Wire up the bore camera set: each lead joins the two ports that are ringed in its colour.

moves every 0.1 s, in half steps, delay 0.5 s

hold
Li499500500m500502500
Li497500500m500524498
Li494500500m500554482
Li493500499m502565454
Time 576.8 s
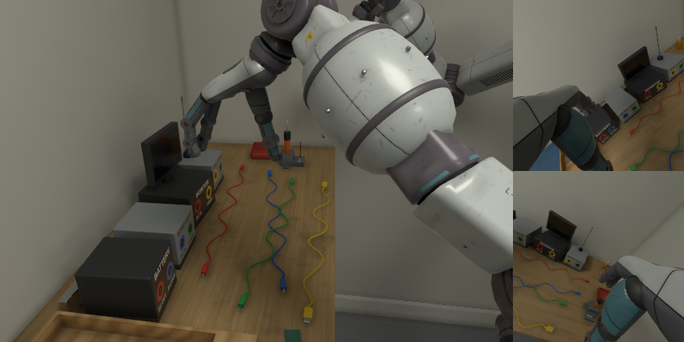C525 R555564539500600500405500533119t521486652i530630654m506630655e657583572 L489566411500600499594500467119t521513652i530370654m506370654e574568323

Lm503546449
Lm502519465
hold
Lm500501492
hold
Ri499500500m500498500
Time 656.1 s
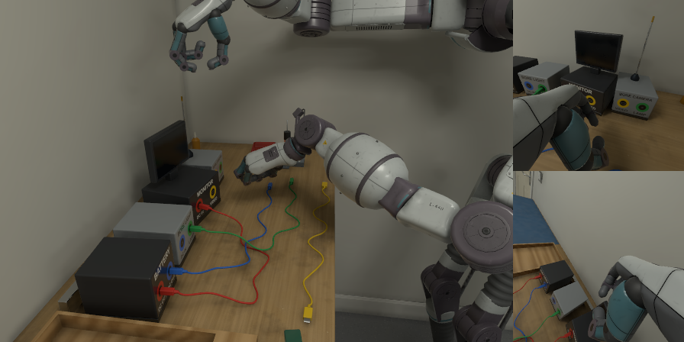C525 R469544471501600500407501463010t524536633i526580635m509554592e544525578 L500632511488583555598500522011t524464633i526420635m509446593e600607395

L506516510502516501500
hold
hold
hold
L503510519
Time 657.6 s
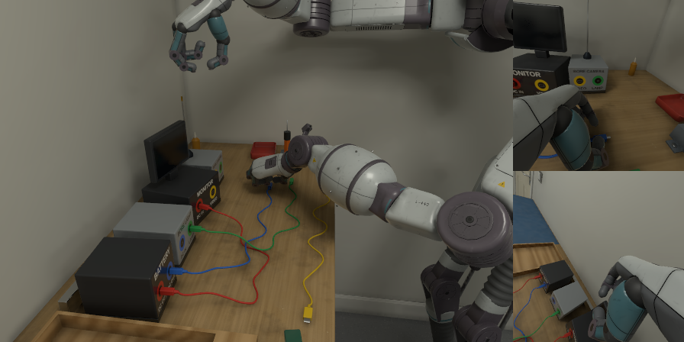C525 R469544471501600500407501463010t524536633i526580635m509554592e544525578 L507646529506582556600499490011t524464633i526420635m509446593e597606401

L500504500
Lt499500501i500501501
Lt499497501i500504501
Li500505500
L500504500t499496500i500505500
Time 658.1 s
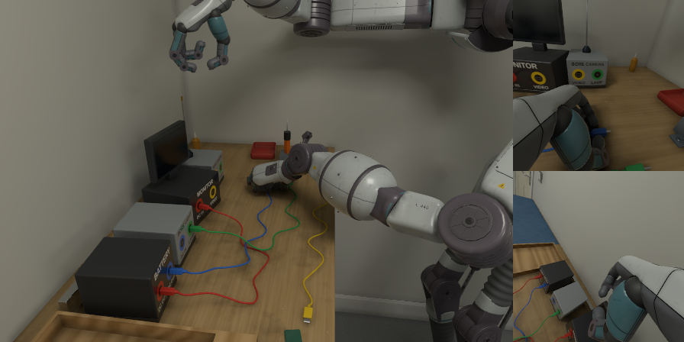C525 R470544471501600500407501463010t524536633i526580635m509554592e544525578 L507650529506583556600499490010t525463633i526420635m509446593e597607401

Li501505500
L500502500i501505500
Lt499497500i501505500
Lt499497500i500505500
Lt499497499i500503498
Lt501488494i502511493m500500497
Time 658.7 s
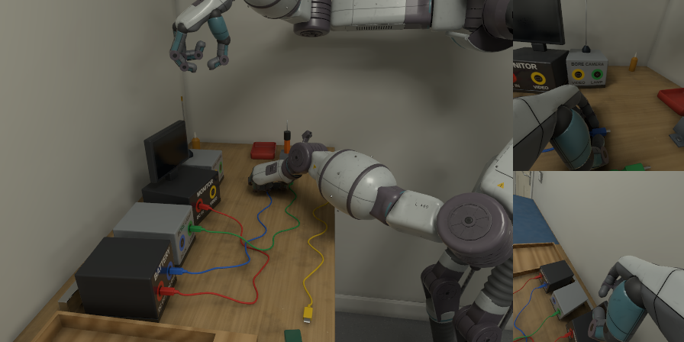C525 R470544471501600500407501463010t524536633i526580635m509554592e544525578 L508650529506583556600499490004t525460633i527426635m509446593e597607401

Lt502480489i504518487m500501496
L498502499t502480489i504519487m500500496
Lm500500496
Lt502482491i503518489m500500496
L500504500t502483491i503517489m500500496
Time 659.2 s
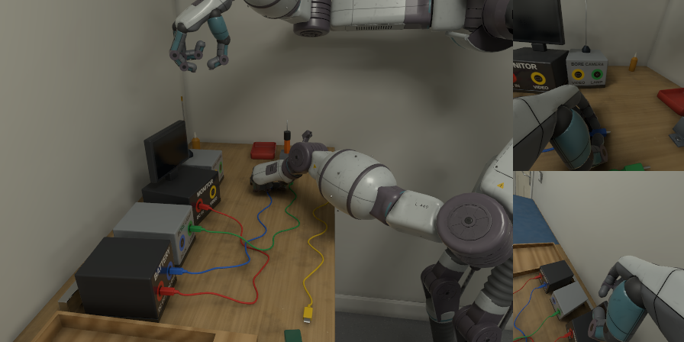C525 R469544471501600500407501463010t524536633i526580635m509554592e544525578 L508650529506583556600499490000t525458633i527430635m509446593e597607401

Lt501487493i502514491m500500496
Lt500491496i501510494m500500496
Lt501488494i502512492m500500496
Lt501486493i503514491m500500496
Lt502483492i504517490m500499497
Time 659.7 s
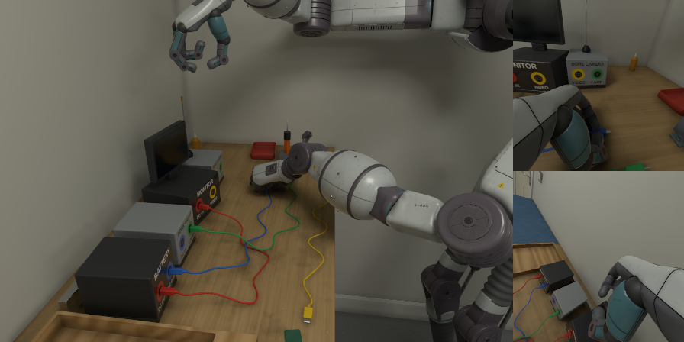C525 R469544471501600500407501463010t524536633i526580635m509554592e544525578 L508650529506583556600499490000t525457632i528430635m509446585e597607401

L500502500t502481490i504519488m500498498
Lt503479488i505521486
hold
hold
L500484500
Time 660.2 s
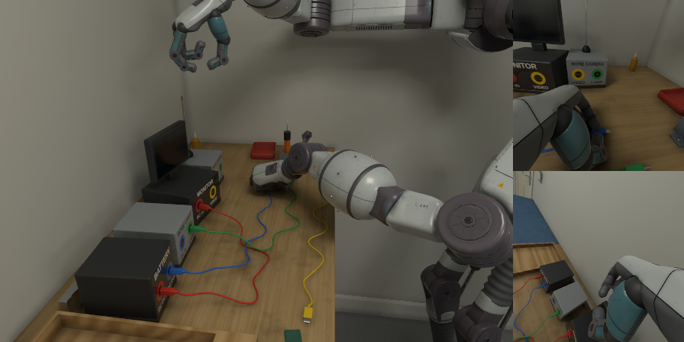C525 R469544471501600500407501463010t524536633i526580635m509554592e544525578 L507650529506583556600499490000t525457632i527430635m509445579e597607401

L499468498500498500500
L496456491502492499500t502480489i504519487
L495458480503484497500t502484492i504516490m500500499
L492454469503476497500t501488494i502513492m500499498
L488452461503470495500t501491496i502510494e512508493
L483458448504466493500t502488494i503513492m500500501e513506489
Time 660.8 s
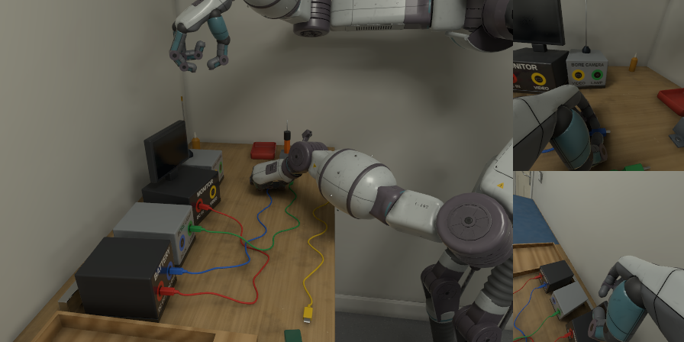C525 R469544471501600500407501463010t524536633i526580635m509554592e544525578 L507646528506583556600499492000t525457632i527430635m509444578e597606401

L479468438504464493500t502486493i503515491e518508488
L478478428503462495500t502484491i503517489e522512487
L475484423503462495500t502481490i502518488e523510485
L475492417504464493500t503479489i501520486e521510485
L473492416504464493500e520508487
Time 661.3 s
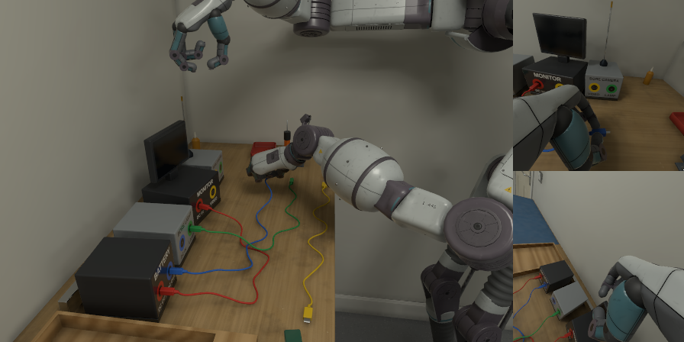C525 R469544471501600500407501463010t524536633i526580635m509554592e544525578 L504635520496581559599495513000t525457632i527430635m509443577e600608398

L473496414504462493500e518508488
L472498412503462495500e515504490
L473502410502462494500e513504489
L471500409502462492500e510502492
L470502411504462493500e507502496
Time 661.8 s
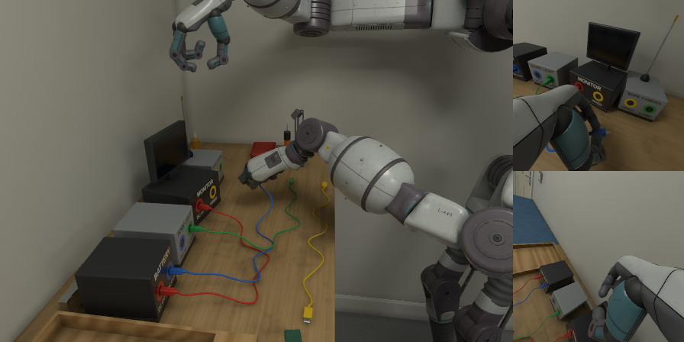C525 R469544471501600500407501463010t524536633i526580635m509554592e544525579 L497631500482579559589488544000t524457633i527430635m509444578e606611394

L470502413504462493500e505502497
L472506414502462492500e501502498
L472504414502462494500e498500501
L470506417503464495500e495498505
L469506421503464495500e492498508
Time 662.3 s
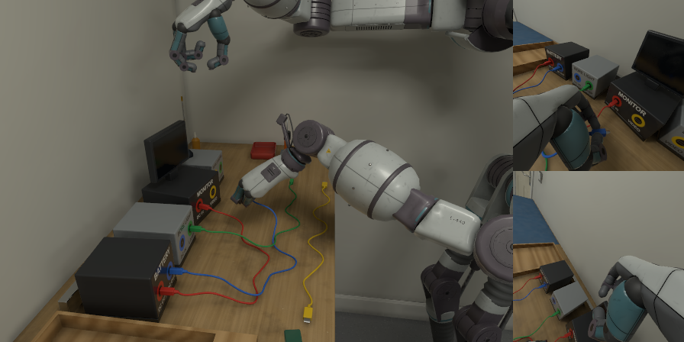C525 R469544471501600500407501463010t524536633i526580635m509554592e544525578 L488630474466578552566480572000t524457633i527430635m509444578e609611392

L470510426502464492500e486498513
L469512432502464492500t503481490i504518488e483498518
L466518441503464495500t504479488i505520486e479496523
L466526449503464495500
L468526464502470494500
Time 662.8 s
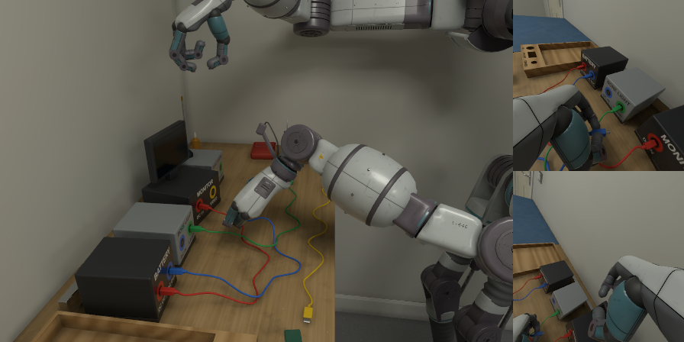C525 R469544471501600500407501463010t524536633i526580635m509554592e544525579 L481631454455578543541475588000t524457633i527430635m509444578e609611392

L467520475501476496500
L466512489501486498500
L468510497
L479504503498498499500t503481490i504518488
Lt503484492i504515490
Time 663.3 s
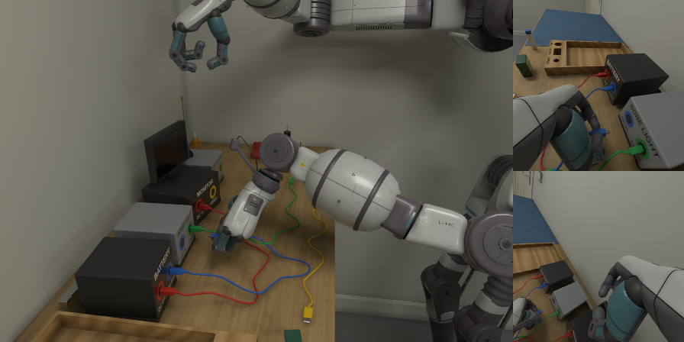C525 R469544471501600501407501463010t524536633i526580635m509554592e544525578 L473636439449580531511470595000t524457633i527430635m509444578e604611398

Lt502488494i502512492m500500498
Lt502492496i502509494m500500499
hold
Lm500500501
hold
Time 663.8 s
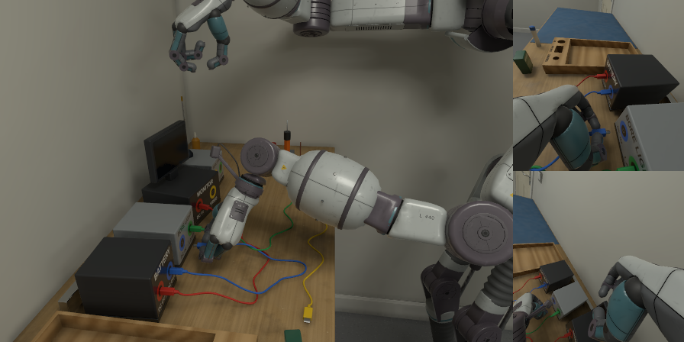C525 R469544471501600500407501463010t524536633i526580635m509554592e544525578 L466638437448580528504470595000t525457633i527430635m509444578e599609403

L494500500
L480498505501500502500
L471496507501502502500
L471498507e479486507
L476498506499502502500
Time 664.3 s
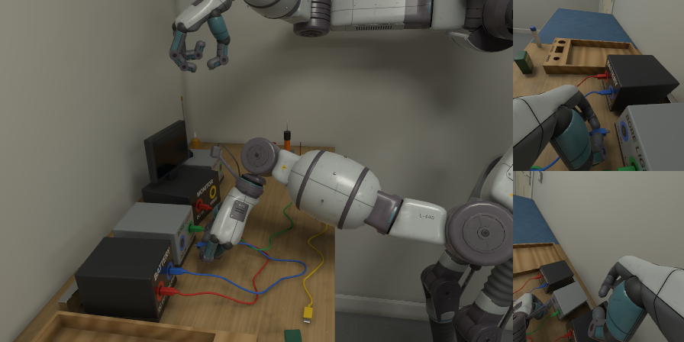C525 R469544471501600500407501463010t524536633i526580635m509554592e544525578 L466638437447580528504470595000t525458632i527430635m509444577e599609403

L481498503
L487498503
hold
Lt502489496i502511494m500501501
Lt502487494i503513492
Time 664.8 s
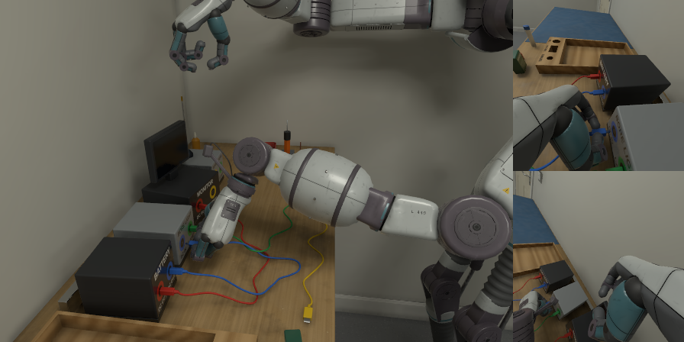C525 R469544471501600500407501463010t524536633i526580635m509554592e544525578 L460638438447580529506470595000t525458632i527430635m509444578e595606405

Lt502484493i503515491m500500501
Lt503482491i503517489
Lt503482491i502519488
Lt503480489i502521486
hold
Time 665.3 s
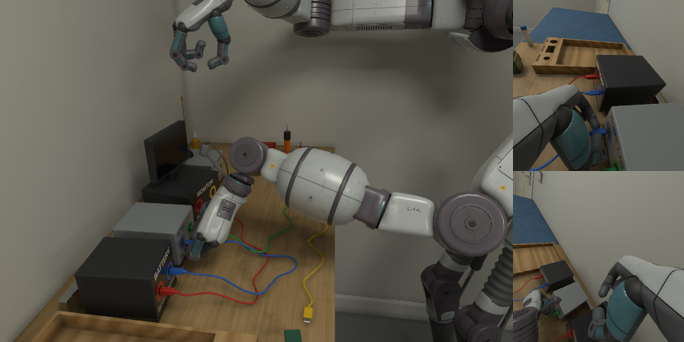C525 R470544471501600500407501463010t524536633i526580635m509554592e544525578 L459638439446579529506470595000t525457632i528430635m509444578e594606406

L496502501
L493502502t504480489
L489502503
L482502505
L478502506
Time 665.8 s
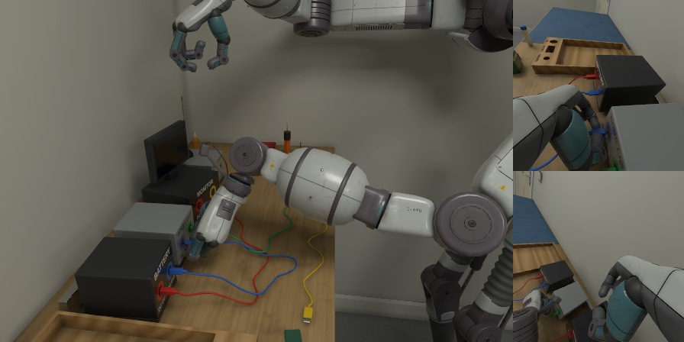C525 R470544471501600500407501463010t524536633i526580635m509554592e544525578 L459638439446579529506470595000t524457632i528430635m509444579e594606406

hold
hold
hold
L500500500
hold
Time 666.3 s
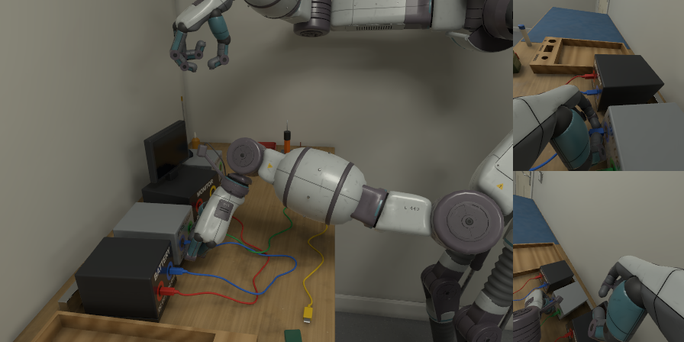C525 R470544471501600501407501463010t524536633i526580635m509554592e544525578 L456638439446579529506470595000t523457632i528430635m509444579e592605407

hold
hold
L500500500
hold
Lt506480489
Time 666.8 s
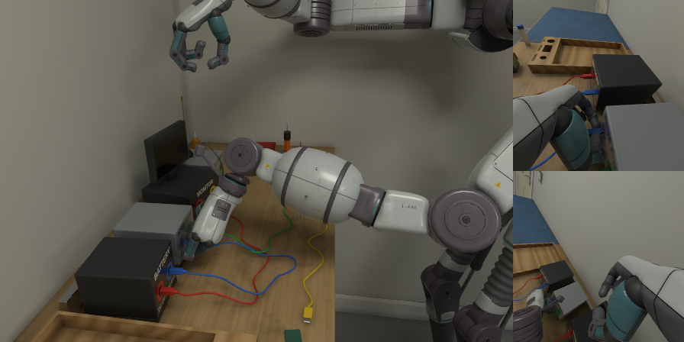C525 R469544471501600500407501463010t524536633i526580635m509554592e544525579 L456638439446579529506470595000t523457632i528430635m509444579e592605407

hold
hold
Lt504488495i502512493
Lt500499500i500501500
Lt499501500i499500500
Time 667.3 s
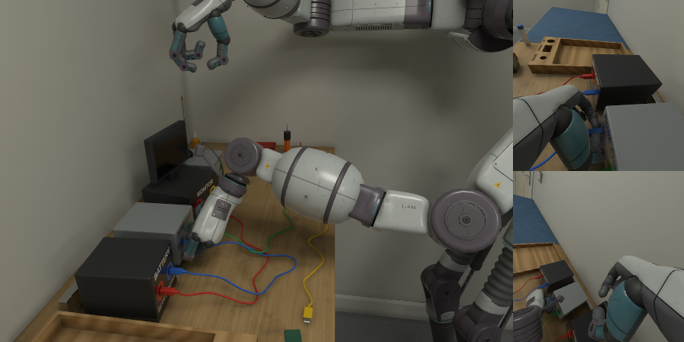C525 R469544471501600500407501463010t524536633i526580635m509554592e544525578 L456638439446579529506470595000t523457632i528430635m509444579e592605407

Li499499500
Lt500501500i500499500
Lt501501500i500499500
Lt501504500i500496500
Lt501505499i500496499
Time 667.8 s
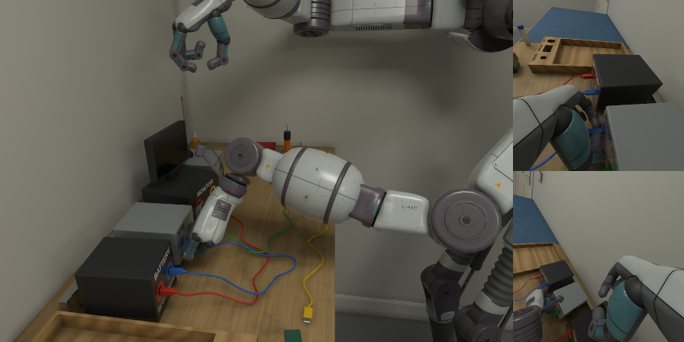C525 R469544471501600500407501463010t524536633i526580635m509554592e544525578 L456638439446579529506470595001t523458632i528429636m509444579e592605407

Lt500503500m500500501
Lt500500501i499497500m500501506
L504502501t501498501m500500507
L510506501i499499500m500500507
L513508499i499500500m500500507
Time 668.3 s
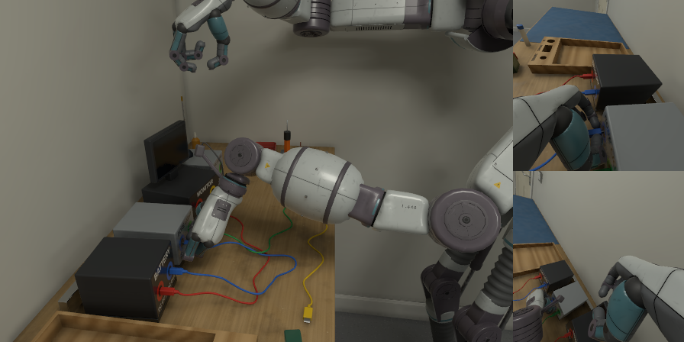C525 R469544471501600500407501463010t524536633i526580635m509554592e544525578 L456638439446579529506470595008t523462632i528425635m509444579e592605407

L509504498m500501506
Lm500501504
hold
Lm500500501
Lt500497500i500503500m500500501
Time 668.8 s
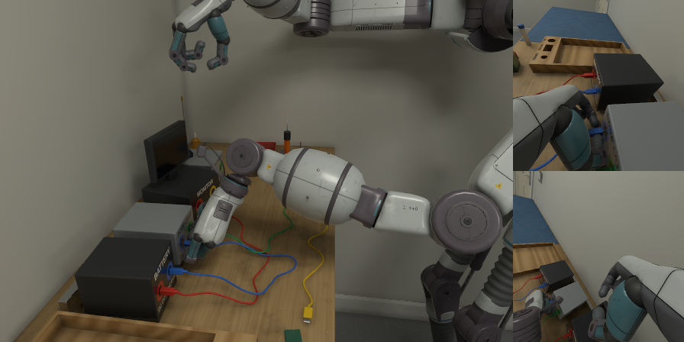C525 R469544471501600500407501463010t524536633i526580635m509554592e544525578 L458639439446579529506470595007t524461633i527423635m509445590e594606407

Lt500496500i501505500
Lt500496500i501505500
Lt500502500i501505500
Li500505500
Lt501493497i501507496m500500499
Lt502483492i503513491m500500496
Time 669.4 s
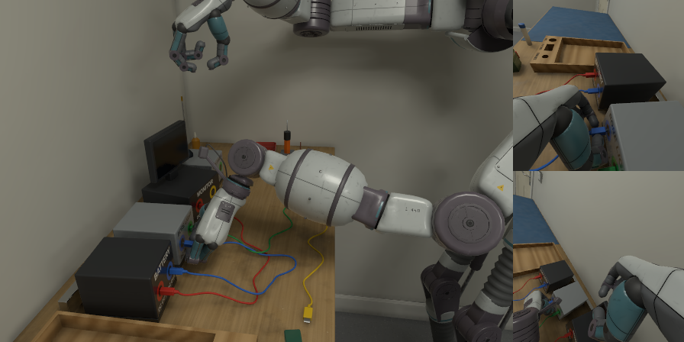C525 R469544471501600500407501463010t524536633i526580635m509554592e544525578 L458639439446579529506470595004t524459633i526424635m509446593e594606407

Lt503474487i504520486
L499498502i504520487m500500496
L498496501m500500496
L495498503m500500496
L491500504m500500496
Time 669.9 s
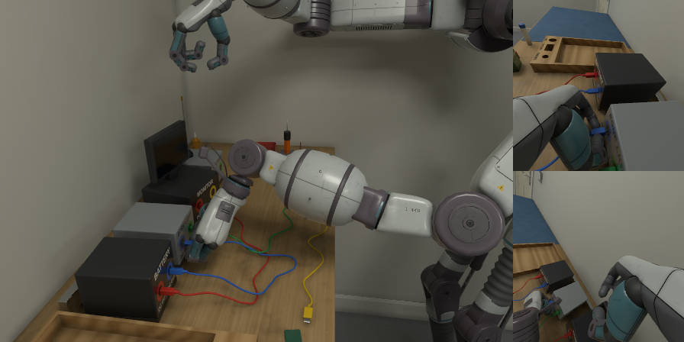C525 R469544471501600500407501463010t524536633i526580635m509554592e544525578 L458639439446579529506470595000t524457632i528431634m509446591e594606407

L484498504
L478498506m500500496
L476498506
Lm500500497
Lm500499498
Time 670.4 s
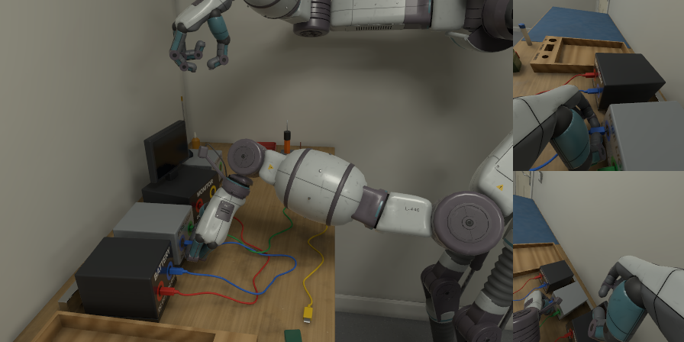C525 R470544471501600500407501463010t524536633i526580635m509554592e544525578 L458639439446579529506470595000t523456632i527430635m509446585e594606407

hold
hold
Lt506479489i504520487m500499499
L497500505t503490495i502510494
L498500506t499500500i500501500m500501500
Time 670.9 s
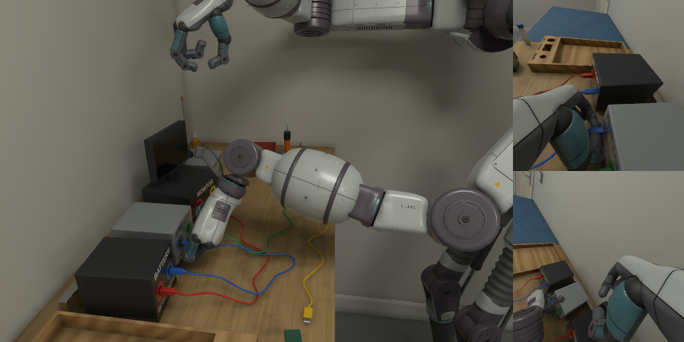C525 R470544471500600501407501463010t524536633i526580635m509554592e544525578 L456639439446579529506470595000t521455632i527430635m509445580e592605409

L501500504t500501500i499500500m500501501
L505500503t500501500
L513502499t500501499i500500499
L519502497t500501499i500499499
L524502496t500504499i500496499
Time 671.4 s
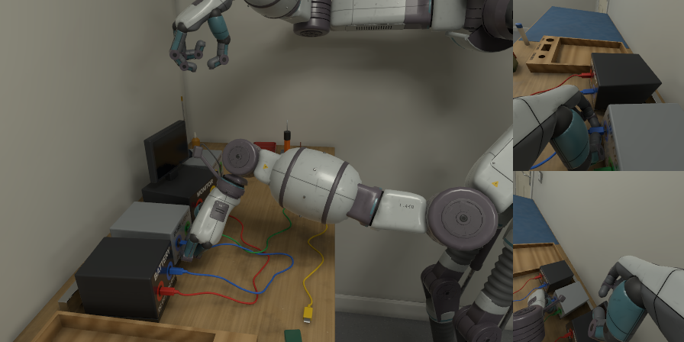C525 R469544471501600500407501463010t524536633i526580635m509554592e544525579 L455639440446579529506470595000t521456632i527429635m509444579e592605409

L523498498
L515498500t500502500i499496500m500500503
Lt502500501m500501507
Lm500501509
Lm500500507
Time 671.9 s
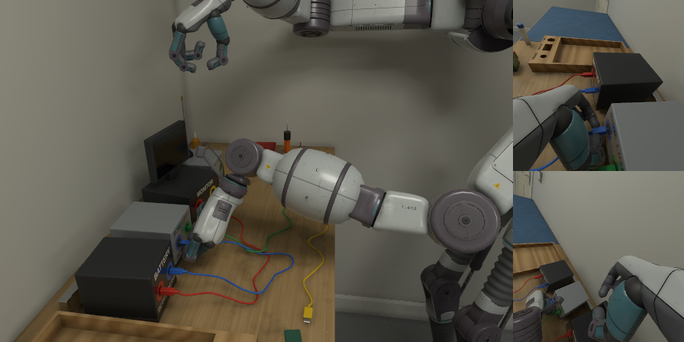C525 R469544471501600500407501463010t524536633i526580635m509554592e544526579 L459639440446579529506470595003t521459632i527427635m509445580e594607407

L500500500t501500501i500500501m500500506
Lt501500501
R495512497500498500500 Lt501497501i500503501m500500503
R482534491500496500500 Lt501498499i500502499m500500501
R467562485499494502500 Lt501491496i501509496m500500498
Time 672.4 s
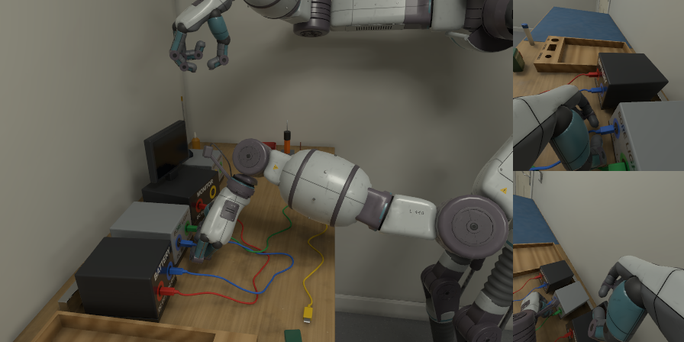C525 R469544471501600500407501463010t524536633i526580635m509554592e544525578 L460639440446579529506470595006t523461632i526423635m509446589e596608407

R453580481498492501500 Lt500498500i500502500m500499500
R448592478498488501500 L498500499504500499500t500497499i500504499m500500499
R446594477497488503500e499542473 L501498498509500498500t501492497i501508496m500500497e500496492
R449596476497488503500e500540471 L501498496515500498500t500502501i500498501m500500501
R449594476497490503500e499540466 L500498492524500496500
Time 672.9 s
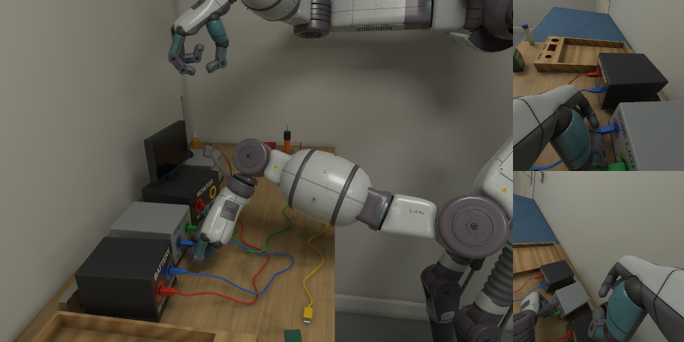C525 R466551469500600500408500461010t524536633i526580635m509554592e543529577 L461639440446579529506470595000t524457632i527427634m509446592e596608407

R449598476497490503500e498544460 L500502492531500494500t500503502i499496502
R446598477497490503500e499542456 L500502494533500494500i500498501
R446596477497488503500e501540451 L499498498533500494500
R449596476497488503500e500540446 L500500500531500494500t500499500i500501500
R454596479499490504500e501538444 L500502500524500494500
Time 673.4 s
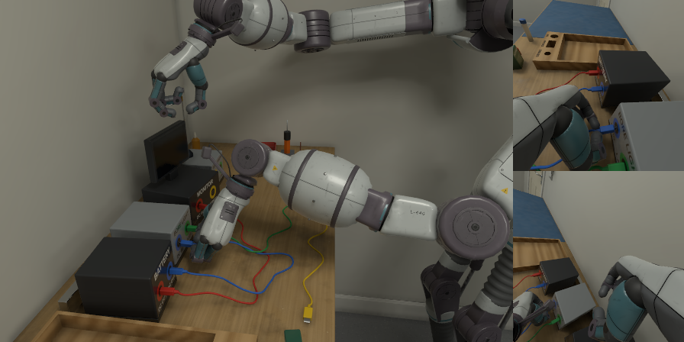C525 R452575463500600498412499452010t524536633i526580635m509554592e543540568 L461639439448577537506460591000t524456632i527428635m509446592e596608405

R459592483499492504500e504536445 L500500500513500497500t500499499
R471584486e506532454
R483578493499498504500e508532469
R496570499e509532484
R498550501e506524491
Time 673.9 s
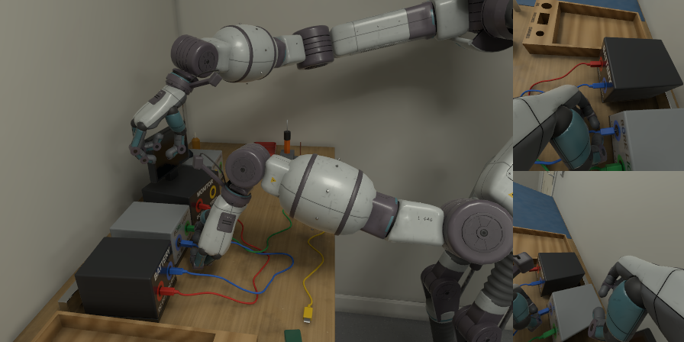C525 R440597458499600497417497444010t524536633i526580635m509554592e542550555 L461639440451568555503438578001t524457634i527426636m509446593e598609405

R501536498e506516493 L500498500
R501534498
R500526500
R500510500
hold
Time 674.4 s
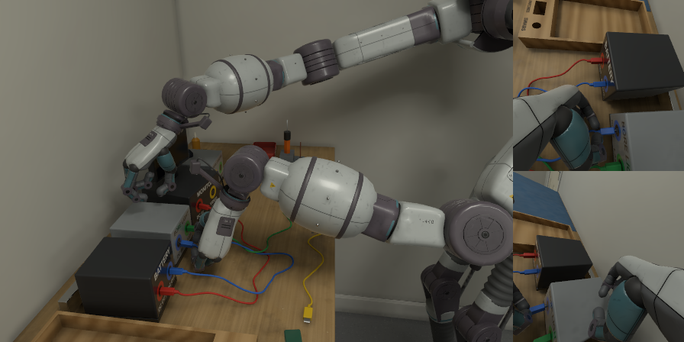C525 R435618455497600496419496442010t524536633i526580635m509554592e544557547 L461638440452566558503435576000t524457633i527427636m509446593e598609405

hold
hold
R500504500
R500510500
R500514500
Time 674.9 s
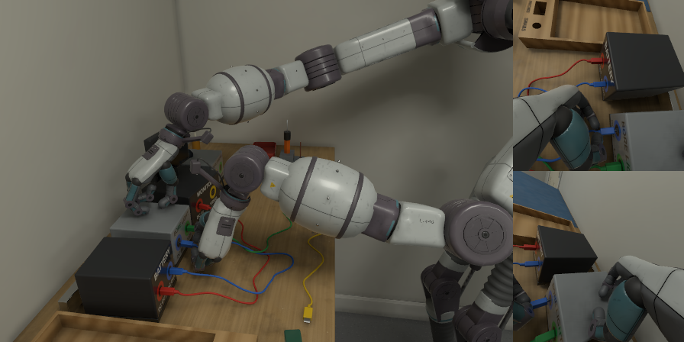C525 R435623455497600496419495442010t524536633i526580635m509554592e545559545 L461638440452566558502435576000t524457633i527427636m509446593e598609405

R500514500
R500516500t500500501
hold
hold
R498516499i500500501
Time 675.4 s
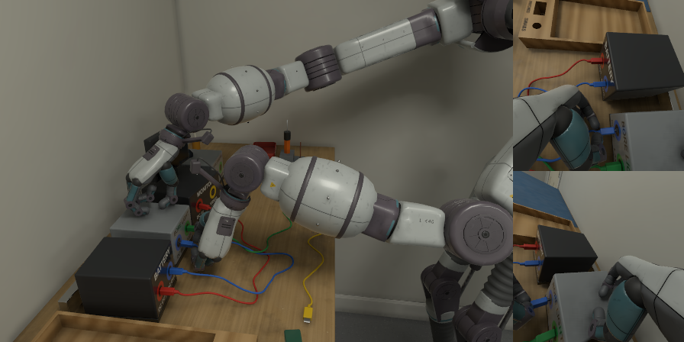C525 R435624455497600496419495442010t524536633i526580635m509554592e545560545 L461638440452566558503435576000t524457633i527427636m509446593e598609405

Rt500499502
L496500499t500497500i500504500
R498518499 L494506500t500496500i500505500
Rt501499503 L494508500t500500501i501505499
Lt501501500i501506500
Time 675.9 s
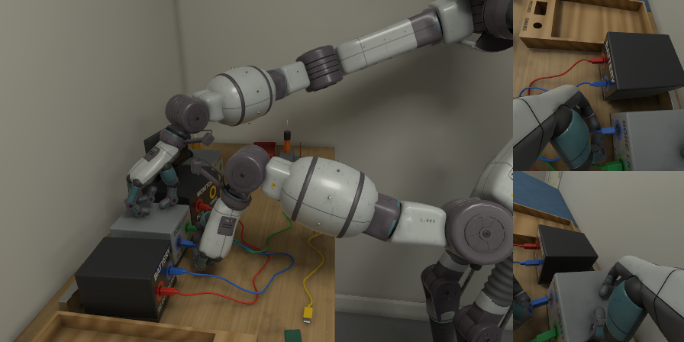C525 R435624455497600496419495442010t524537632i526580635m509554592e545560545 L461638440452566558502435576000t524457633i527427636m509446593e598609405

Ri500501502 Li501505499
Li501505499
L494498498t500499499i500505498
Rt500498503 L492496498t501489495i501508495m500500498
Ri499501501 L492494498t503480490i504516490m500501496
L492492500t504473485i505522484
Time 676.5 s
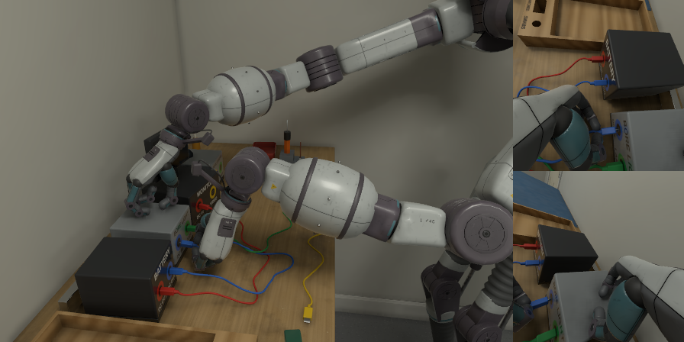C525 R435624455497600496419495442010t524537633i526580635m509554592e545560544 L461640440452566558503435576000t524458634i528433636m509446593e598609405

L487492501t505474485m500500496
Rt501498503 L481494501m500500496
L474494503t505475485i505523484m500500496
Ri499502501 L472494505m500500496
L473496507
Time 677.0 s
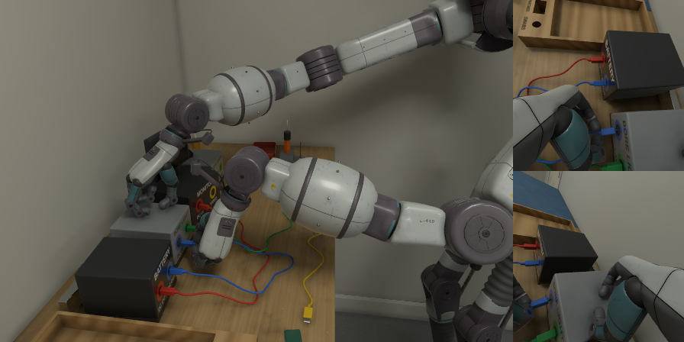C525 R435624455497600496419495442009t524537633i526580635m509554592e545560544 L461639440452566558502435576000t523456634i528435636m509446590e598609405

Rt501497503 Lm500500496
Lt509482490
Rt502495502
Lm500499498
Ri500499500 L487498511
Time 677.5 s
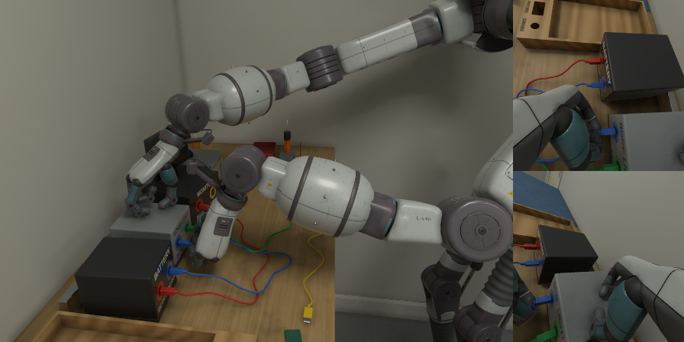C525 R435624455497600496419495442009t524537633i526580636m509554592e545560544 L459638439452566557502435576000t520451631i528435635m509446584e596608406

Ri500499500
Rt501495502
hold
Rt501494503 Lt508482491m500499500
R503500505 Lt508487493i504517487m500500501
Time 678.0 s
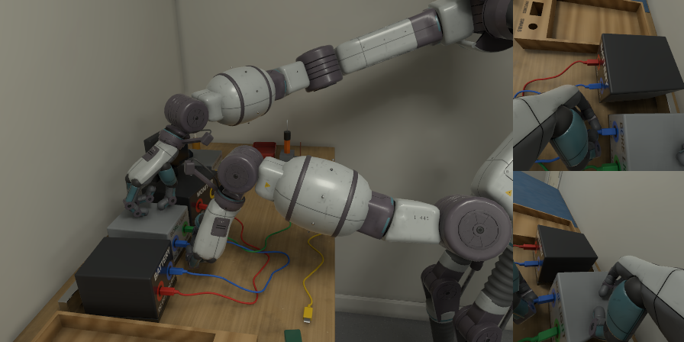C525 R435624455497600496419495442010t524537633i526581636m509554592e545560544 L458638439451566557502435576000t519448630i528435635m509445579e595607406

R503472505t501494503i500499500 Lt506501500i501501495m500501507
R500440506498500499500 L494498509t503514503i498486499m500499509
R504412507499500498500t499502499 L498496506t503518505i498482501m500500511
R518408511501502498500t499504498e492458539 L512488503498502499500t505520506i497483501
R531410515501506498500e492462552 L532480498498504499500t503509502i499492501m500501504
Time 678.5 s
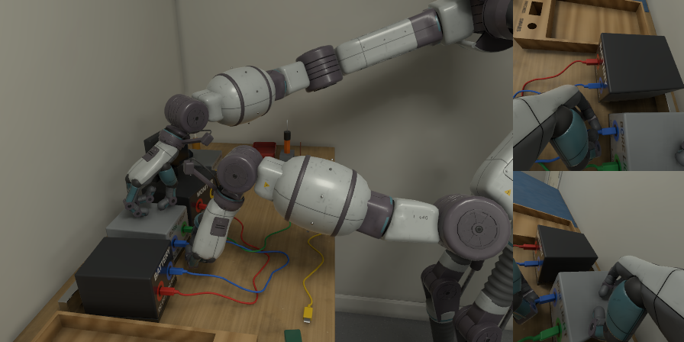C525 R435624455497600496419495442011t525536634i526581636m509554592e545560545 L458638439451566557502435576000t519448630i528435635m509444579e595607406

R543410518501508496500e497464559 L545472502493512502500t502502500i500499500
R550404522503510497500 L556474509489520503500
R552402522503510497500 L561480519484528504500t500499499
R553402525503512497500 L564486525482532504500i500501500e536510458
R553404525501512496500 L563490534482534504500e532506459
